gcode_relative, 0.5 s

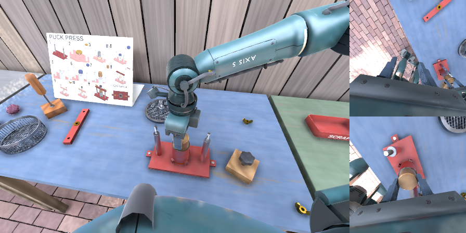R 369 -82 970, 0 -2 -100, 87 -50 1, 46. L 340 307 1158, -1 0 -100, 50 -87 0, 57. Base. Camera 109 -15 1327, 70 -13 -71, -18 -98 0

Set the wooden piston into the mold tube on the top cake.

T1 G91 G1 X0.2 Y0.3 Z-5.9 A0.0 B0.0 C0.0 S60.0
